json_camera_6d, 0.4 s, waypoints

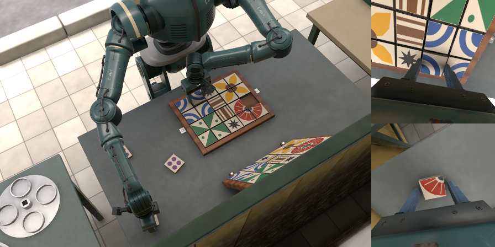R -127 332 1199, 4 49 87, -32 -82 48, 70. L 45 -111 1426, 6 51 86, -86 46 -22, 55. Base. Camera 1220, -3 -50 -87
{"right": {"position": [-0.127, 0.332, 1.199], "rotation": [-0.946, 0.298, -0.125, -0.321, -0.818, 0.478], "gripper": 0.070}, "left": {"position": [0.045, -0.111, 1.426], "rotation": [0.501, 0.727, -0.469, -0.864, 0.456, -0.216], "gripper": 0.055}, "base": [0.000, 0.000, 0.000]}

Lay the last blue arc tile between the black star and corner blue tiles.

{"right": {"position": [-0.127, 0.332, 1.200], "rotation": [-0.946, 0.298, -0.125, -0.320, -0.817, 0.479], "gripper": 0.047}, "left": {"position": [0.045, -0.110, 1.429], "rotation": [0.501, 0.727, -0.470, -0.864, 0.455, -0.217], "gripper": 0.070}, "base": [0.000, 0.000, 0.000]}
